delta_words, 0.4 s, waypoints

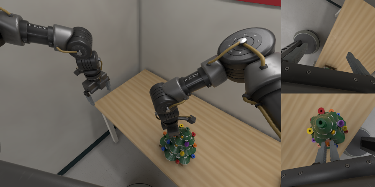R 171 579 268, 34 94 1, 2 0 -100, 11. L -206 476 421, 0 100 0, 52 0 85, 110. Base. Camera 813, 0 74 67, 100 0 0

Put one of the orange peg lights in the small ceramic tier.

R down 16 tipaway 0 close 2 L near 1 tipaway 0 B501500500
